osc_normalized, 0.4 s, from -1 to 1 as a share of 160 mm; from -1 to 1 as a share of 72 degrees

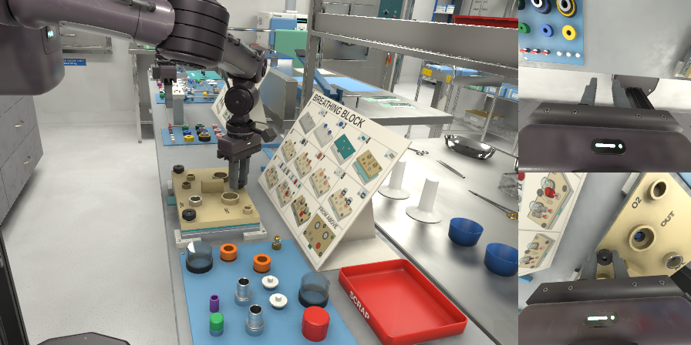R 505 -13 919, 0 0 -100, -79 -61 0, 26. L 368 389 1021, 0 0 -100, 0 -100 0, 27. Base. Camera 297 -837 1321, 27 87 -40, 96 -28 6

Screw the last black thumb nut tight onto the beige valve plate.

[0.000, 0.000, 0.000, -0.001, -0.001, -0.676, 0.99, 0.000, 0.000, 0.000, 0.000, 0.000, 0.000, 0.51, 0.000, 0.000, 0.000]
